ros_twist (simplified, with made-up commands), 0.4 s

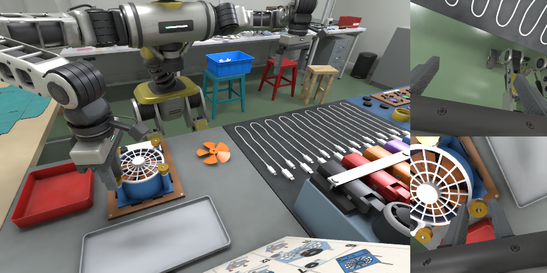R 445 -294 896, 0 0 -100, 91 -41 0, 31. L 266 381 972, 0 0 -100, 0 -100 0, 110. Base. Camera 789 -259 1223, -70 38 -60, 47 88 0

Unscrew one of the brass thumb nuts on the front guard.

right_twist: {linear: {x: 0.000, y: 0.000, z: 0.000}, angular: {x: 0.00, y: 0.00, z: 0.55}}
right_gripper: {position: 0.004}
left_twist: {linear: {x: 0.000, y: 0.000, z: 0.000}, angular: {x: 0.00, y: 0.00, z: 0.00}}
left_gripper: {position: 0.110}
cmd_vel: {linear: {x: 0.000, y: 0.000}, angular: {z: 0.000}}
